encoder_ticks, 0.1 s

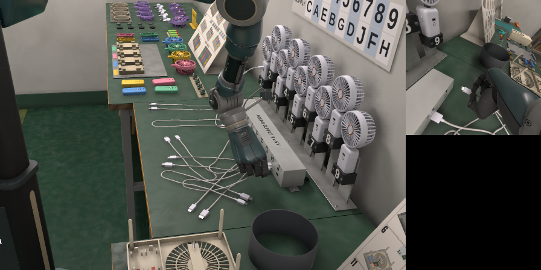R joints 2 83 -67 94 -134 66 16, 150 -581 846, 15 -27 -95, -88 -48 0, 0, tips 18 38 107, 20 51 108, 7 45 63, -10 43 56, -22 42 50. Torso joints 878. Base. Camera -738 -602 1470, 85 17 -51, 22 -97 4
2069,2988,1284,3116,526,2795,2226,0,18,38,107,20,51,108,7,45,63,-10,43,56,-22,42,50,878,0,0,2048

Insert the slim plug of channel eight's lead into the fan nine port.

2021,3048,1262,3197,424,2790,2464,0,19,50,100,21,40,100,7,45,63,-10,43,55,-22,42,50,878,0,0,2048
